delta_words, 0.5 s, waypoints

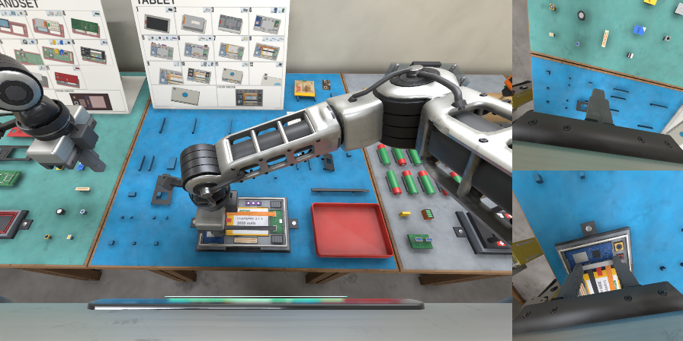R -81 487 177, -2 100 1, 1 -1 100, 54. L -340 405 265, 0 100 0, 0 0 100, 0. Base. Head 0 58. Camera 518, 0 85 53, 100 0 0

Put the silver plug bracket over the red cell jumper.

R right 1 up 3 open 15 L tipaway 0 open 1 E500499
